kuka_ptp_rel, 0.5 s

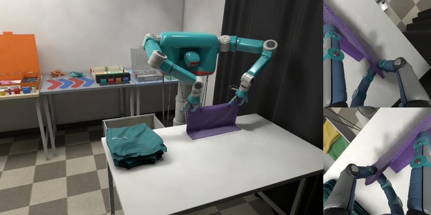R joints 80 17 -99 84 99 -68 65, 341 -30 983, -27 -5 -96, 94 21 -28, 0, tips 0 -9 120, 83 0 119, 0 5 118, -75 0 122. L joints 63 76 -102 120 85 -57 67, 259 343 983, -27 -6 -96, -94 -20 28, 0, tips 0 6 120, 83 0 119, 0 -6 120, -85 0 117. Torso joints 656. Base. Camera 1773 -472 1615, -91 15 -39, 15 99 3

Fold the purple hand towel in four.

R: PTP_REL {A1 -2.41, A2 -1.14, A3 -1.36, A4 -0.37, A5 -1.00, A6 0.93, A7 0.54}
R: GRIP(0.0)
L: PTP_REL {A1 -2.94, A2 -1.98, A3 -0.90, A4 -1.20, A5 -1.48, A6 1.86, A7 0.38}
